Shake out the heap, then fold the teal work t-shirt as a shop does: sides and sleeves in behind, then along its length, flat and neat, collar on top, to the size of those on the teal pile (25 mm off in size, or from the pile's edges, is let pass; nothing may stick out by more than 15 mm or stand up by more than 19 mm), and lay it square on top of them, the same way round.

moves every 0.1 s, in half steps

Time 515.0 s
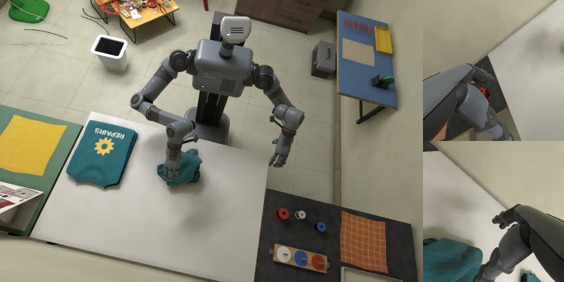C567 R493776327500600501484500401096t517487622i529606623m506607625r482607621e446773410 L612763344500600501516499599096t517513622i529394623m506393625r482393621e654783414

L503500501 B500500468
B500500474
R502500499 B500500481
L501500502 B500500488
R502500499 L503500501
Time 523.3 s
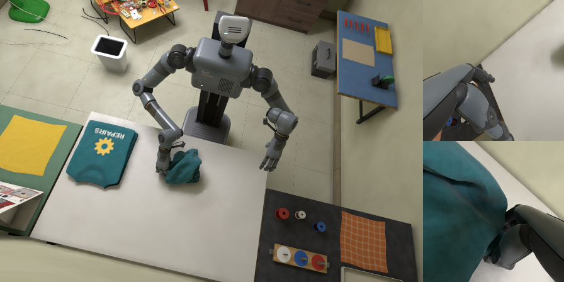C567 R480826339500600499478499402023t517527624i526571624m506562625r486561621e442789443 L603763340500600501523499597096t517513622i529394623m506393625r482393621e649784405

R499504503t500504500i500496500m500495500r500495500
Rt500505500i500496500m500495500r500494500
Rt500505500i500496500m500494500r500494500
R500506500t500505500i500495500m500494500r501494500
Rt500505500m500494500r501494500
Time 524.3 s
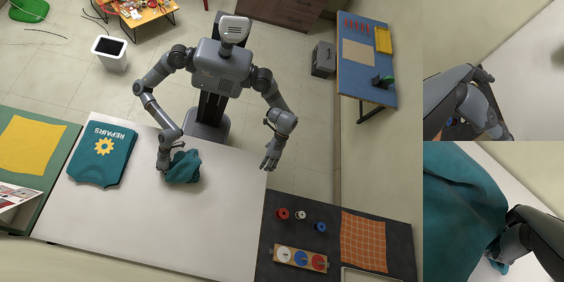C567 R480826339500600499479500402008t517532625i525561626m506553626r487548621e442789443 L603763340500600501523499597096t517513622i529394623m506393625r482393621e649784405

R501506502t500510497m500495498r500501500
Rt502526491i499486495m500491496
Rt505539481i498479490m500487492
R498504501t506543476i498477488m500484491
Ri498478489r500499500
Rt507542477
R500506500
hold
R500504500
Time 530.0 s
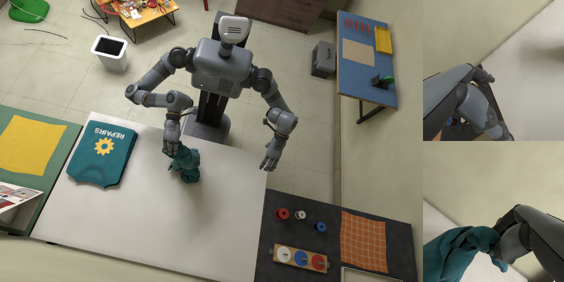C567 R493744336496588453491453412003t516537623i524558625m506555627r487548621e439770421 L603763340500600501523499597096t517513622i529394623m506393625r482393621e649784405

R524426498482496501500
R524428498483494503500
R526428497483494503500
R525430495482496501500
R521444497487498501500
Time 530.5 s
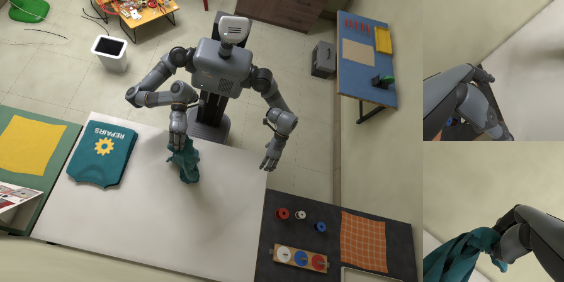C567 R499724335497579439495439421003t516538623i524558625m506556628r487548621e442762412 L603763340500600501523499597096t517513622i529394623m506393625r482393621e649784405

R515462498491498501500
R506480499
hold
hold
R501500502
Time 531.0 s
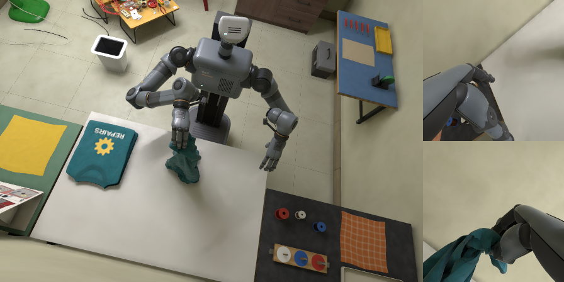C567 R501718334497577436496436423003t516538623i524558625m506556628r487548621e443760409 L603763340500600501523499597096t517513622i529394623m506393625r482393621e649784405

hold
hold
hold
hold
hold
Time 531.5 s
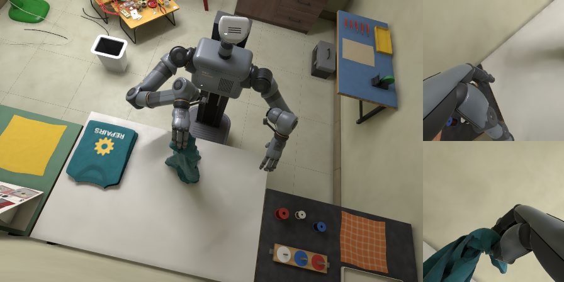C567 R501718334497577436496436423003t516538623i524558625m506556628r487548621e443760409 L603763340500600501523499597096t517513622i529394623m506393625r482393621e649784405

hold
hold
hold
hold
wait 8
R501480502493500500500 L500498500497504502500e505500509
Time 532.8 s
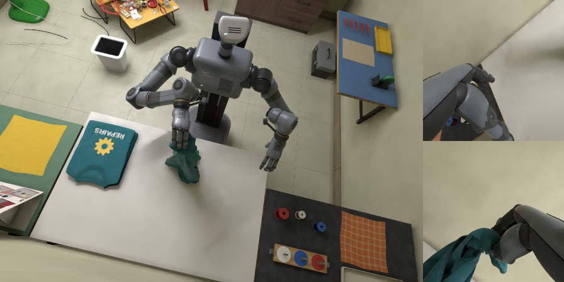C567 R501718334497577436496436423003t516538623i524558625m506556628r487548621e443760409 L603763340500600500524500597096t517513622i529394623m506393625r482393621e649784405

R499458503488500500500 L501494497493508504500e510500517
R500436504485500502500 L501492497489514509500e514498524
R501422506480500502500 L501490497487516510500e518500531
R501416506478500501500 L500490496485518511500e515502530
R501416506478500501500 L500490496485518511500e503510526
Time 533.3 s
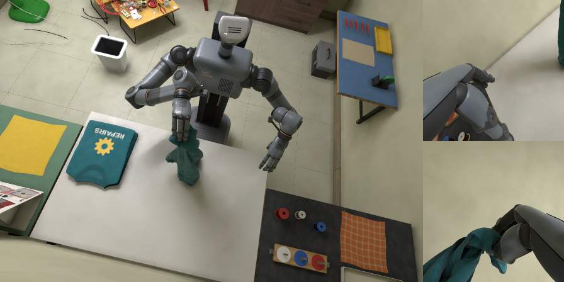C567 R502698335496565424497424435002t516538623i524558625m506556628r487548621e444753406 L603761338491599490537513592096t517513622i529394623m506393625r482393621e652783411

R501416506479498500500 L501490495486516512500
R499416505479500500500 L500490493486516512500
R500418504478500501500e500462493 L500492496485518511500
R501418506477500500500 L500490496485518511500
R501416506477500500500 L501490495485518511500
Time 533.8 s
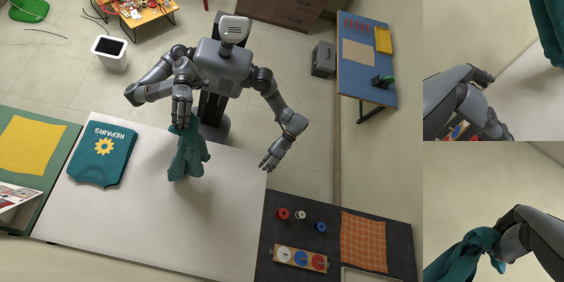C567 R502675336496548413497412452002t516538623i524558625m506556628r487548621e446742403 L602758336477595479549530582096t517513622i529394623m506393625r482393621e648789415

R501416506478500501500 L501490495487518510500
R500418504478500501500 L500492493487518510500
R500418504478498501500 L500490493486516512500
R500418504479498500500 L501490495486516512500
R500418504479500500500 L500490496485518511500
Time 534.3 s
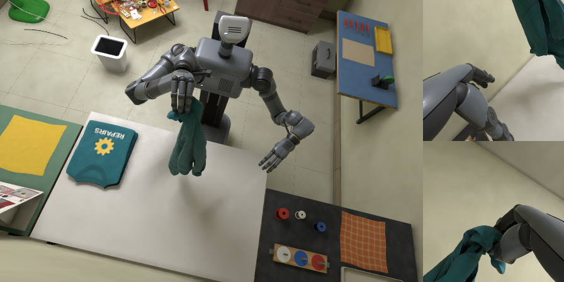C567 R502651336496530405499405470002t516539623i525558625m506557628r487548621e449733400 L602755334464589472558545568096t517513622i529394623m506393625r482393621e644794416

R503418505478500501500e510462497 L500492496485518511500
R502418503478500501500m500478488 L500492493487516510500
R500418504477500500500 L500492493487516510500
R500418504477500500500 L500490493485518511500
R500418504478500501500 L501492495486518512500
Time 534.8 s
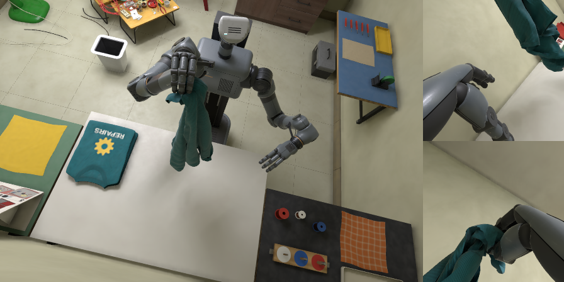C567 R502628337495510401499401490002t516539623i525558625m506557629r487548621e454723398 L601753332450580468563559551096t517513622i529394623m506393625r482393621e639797413

R500418504478500501500 L501492495486518512500
R500418504478498501500 L500490493485518511500
R500422504478498501500e520466498 L500492493487516510500
R499438503482500501500e516470500 L501494495491512508500
R499458503488500500500e513480499 L501496497494510506500
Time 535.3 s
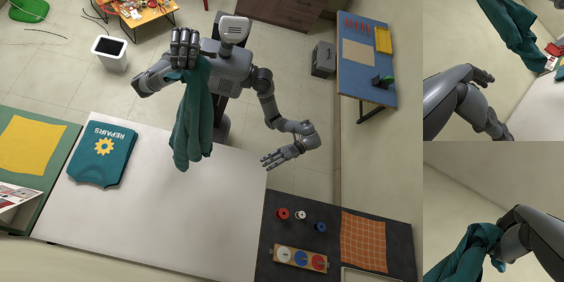C567 R502609338496494400501400506002t516540622i525558625m506557629r487548621e459713397 L601751330439572467563570535096t517513622i529394623m506393625r482393621e635798410

R501478502493500500500
R501492502 L500498500
hold
hold
R498500501
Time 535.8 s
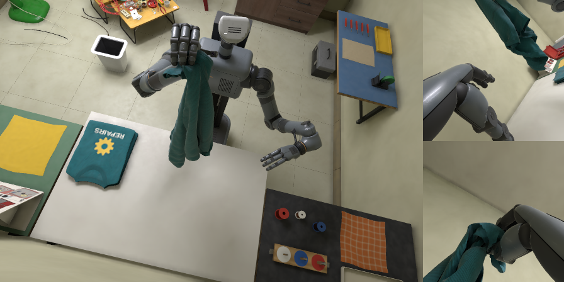C567 R503606338496491401501400509002t515540622i525558625m506558629r487548621e460712397 L601750330437571468563571533096t517513622i529394623m506393625r482393621e635798409

hold
hold
hold
hold
hold
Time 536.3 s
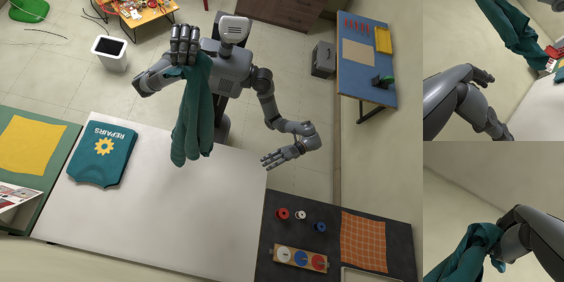C567 R502606338496491401500400509002t515540622i525558625m506558629r487548621e460712397 L601750330437571468563571533096t517513622i529394623m506393625r482393621e635798409

hold
L500500500498500501500
hold
hold
hold
hold
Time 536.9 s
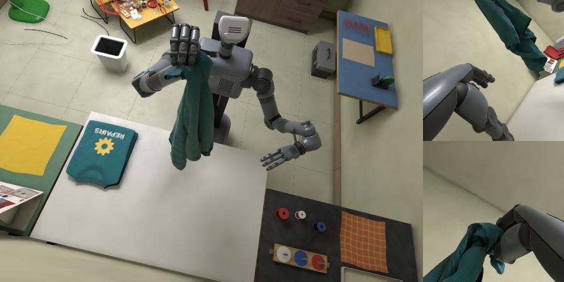C567 R502606338496491401500400509002t515540622i525558625m506558629r487548621e460712397 L601750330437570467562571532096t517513622i529394623m506393625r482393621e634798409

hold
hold
hold
hold
hold
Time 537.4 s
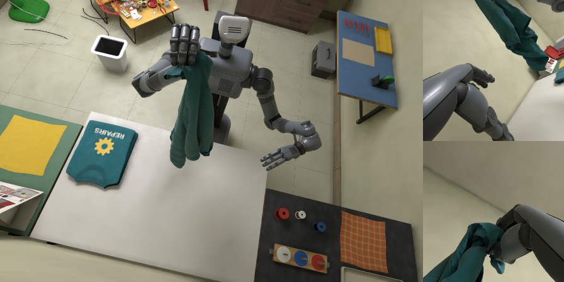C567 R502606338496491401500400509002t515540622i525558625m506558629r487548621e460712397 L601750330437570467562571532096t517513622i529394623m506393625r482393621e634798409

hold
hold
hold
hold
hold
hold
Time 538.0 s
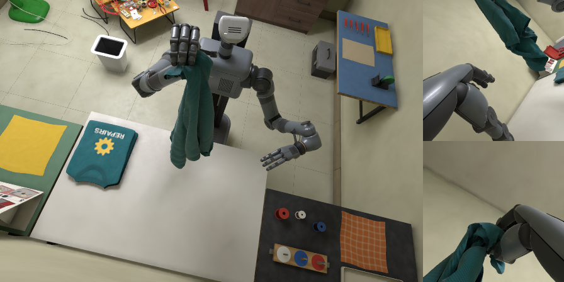C567 R502606338496491401501400509002t515540622i525558625m506558629r487548621e460712397 L601750330437570467562571532096t517513622i529394623m506393625r482393621e634798409

hold
hold
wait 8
R500606500
R500694500e443658501
R494648494i498475488e458620508
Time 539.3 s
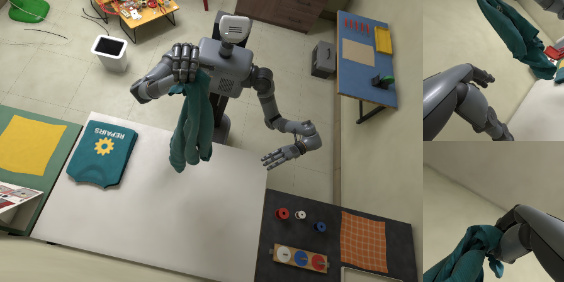C567 R503621338496491401501400509002t515540622i525559625m506558629r487548621e454729397 L602750330437570467562571532096t517513622i529394623m506393625r482393621e634798409

R496534498e492528502
R505400504e524420493 L502498503
R509312508e549350497
R508358509e540386505 L505500504500500500500
R500466504
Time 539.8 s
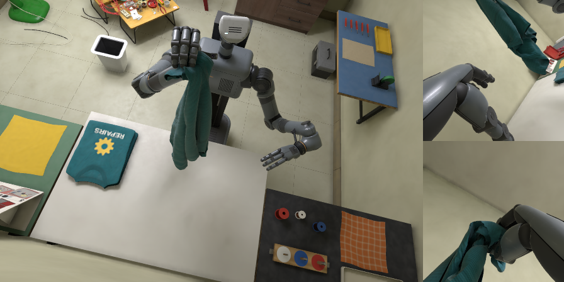C567 R503608338496491401501400509002t515540622i525559625m506558629r487548621e460713397 L601750330437570467562571532096t517513622i529394623m506393625r482393621e634798409

R492600493
R489668493e453634499
R494536494e488526503
R501384502e531406501
R512466514e506480499
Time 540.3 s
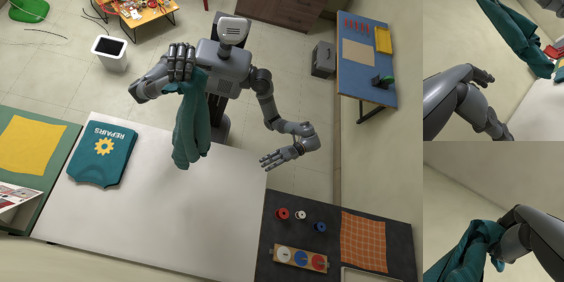C567 R501614336495491401500400509002t515540622i525558625m506558629r487548621e457718396 L600750329437571468563571533096t517513622i529394623m506393625r482393621e634798409

R511610512e465594504
R492530493e491524501
R484372488e539394500
R501366506e541392504
R517442518e516458504
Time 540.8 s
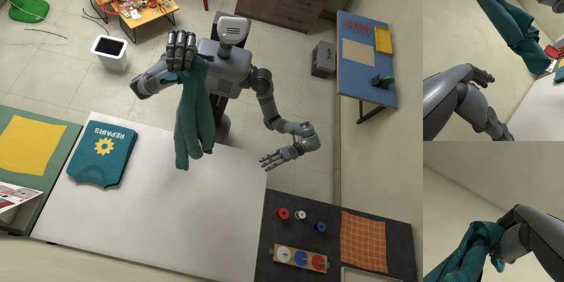C567 R501607337495491400500400509002t515540622i525558625m506558629r487548621e460713397 L600750329437571468563571533096t517513622i529394623m506393625r482393621e634798409

hold
hold
R489504493
hold
hold
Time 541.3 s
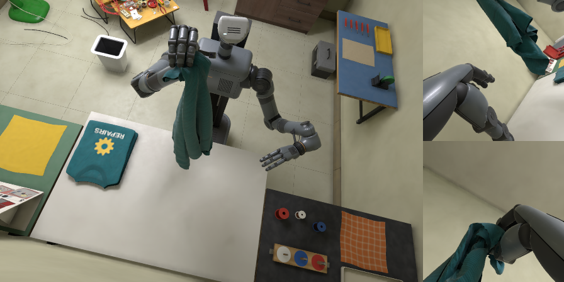C567 R501606337495491400500400509002t515540622i525558625m506558629r487548621e460712397 L601750330437571468563571533096t517513622i529394623m506393625r482393621e634798409

hold
R501498502
R498498501
R502498503
hold
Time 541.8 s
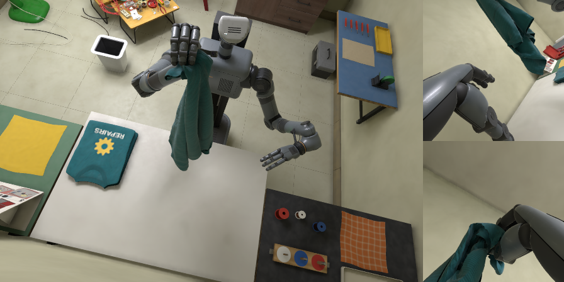C567 R503606338496491401500400509002t515540622i525558625m506558629r487548621e460712397 L601750330437571468563571533096t517513622i529394623m506393625r482393621e634798409

hold
R501498502
hold
hold
hold
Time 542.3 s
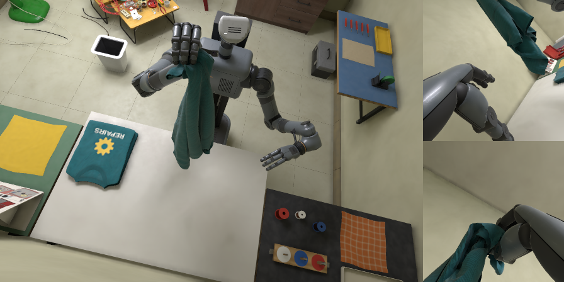C567 R503606338496491401500400509002t515540622i525558625m506558629r487548621e460711397 L601750330437571467563571533096t517513622i529394623m506393625r482393621e634798409

hold
hold
hold
hold
hold
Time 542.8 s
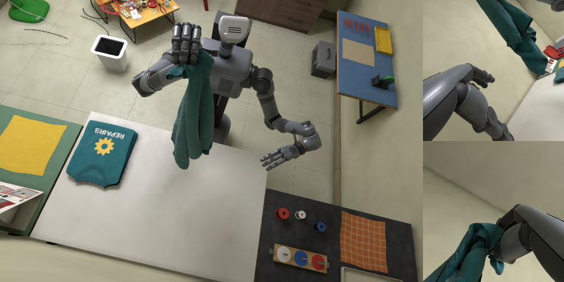C567 R503606338496491401500400509002t515540622i525558625m506558629r487548621e460711397 L601750330437571467563571533096t517513622i529394623m506393625r482393621e634798409

hold
hold
hold
hold
hold
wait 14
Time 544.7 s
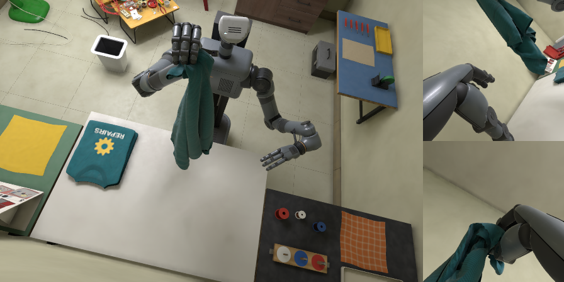C567 R503606338496491401500400509002t515540622i525558625m506558629r487548621e460711397 L601750330437571467563571533096t517513622i529394623m506393625r482393621e634798409

L492480502
L484460504499500503500
L476440507498500504500
L470426508496500505500
L468420509497500506500
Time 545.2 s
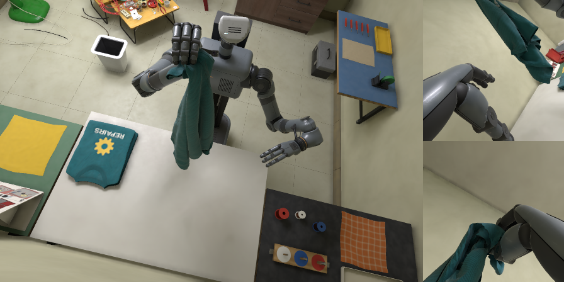C567 R503605338496491401500400509002t515540622i525558625m506558629r487548621e460711397 L596738331435569466561573531096t517513622i529394623m506393625r482393621e636794404

L468420509497500506500
L470420508497500506500
L470418508497500506500
L468420509497500506500
L468420509497500506500e497460455
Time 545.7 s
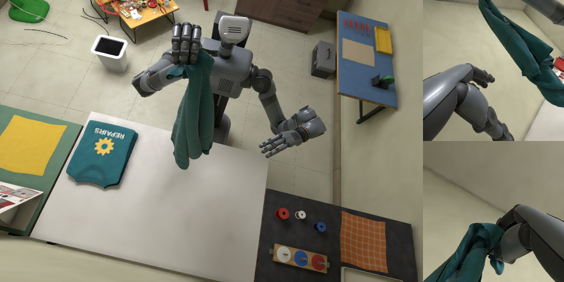C567 R503606338496491401500400509002t515540622i525558625m506558629r487548621e460711397 L589718333432565465557576530096t517513622i529394623m506393625r482393621e638784392

L468420509497500506500
L468420509495500507500
L470420508495500507500
L472424507497500506500
L476438507
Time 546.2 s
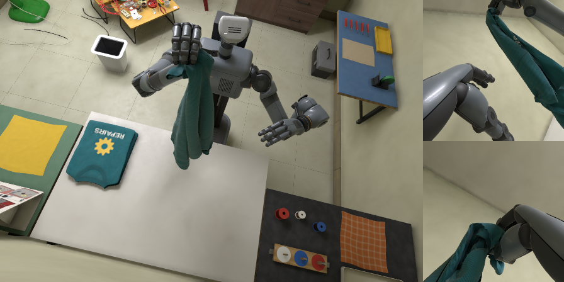C567 R503605338496491401500400509002t515540622i525558625m506558629r487548621e460711397 L579693335428559463553581527096t517513622i529394623m506393625r482393621e638770381

L483458507498500504500
L493478504
hold
hold
L500502500
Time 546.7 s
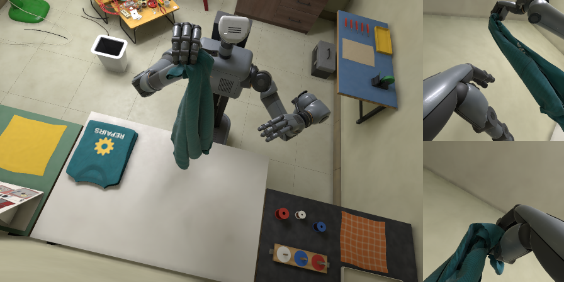C567 R503606338496491401500400509002t515540622i525558625m506558629r487548621e460712397 L577688335427558463551582526096t517513622i529394623m506393625r482393621e637765378

hold
Lt500498501i500502501m500503500r500503500
R501500497 L496502500503498505500t500492502i499508501m500508500r501508500
R500504493500504500500 L492504498509496511500t500489501i499511501m500512500r501512500
R500506488500506500500 L487506494512494516500t500489501i499512500m500512500r501512500
